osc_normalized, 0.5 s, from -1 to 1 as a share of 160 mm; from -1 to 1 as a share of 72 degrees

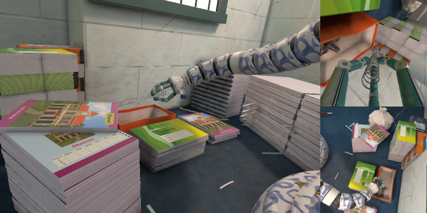R 884 -89 210, 43 77 -48, 30 38 87, 18, tips 0 -18 145, 15 9 146, -13 9 144. Camera 140 490 480, 73 -61 -33, -61 -78 9

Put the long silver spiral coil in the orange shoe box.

[0.083, 0.048, -0.270, -0.122, 0.065, 0.024, 0.94, 0.000, -0.023, 0.009, 0.031, 0.014, 0.013, -0.025, 0.017, 0.015]
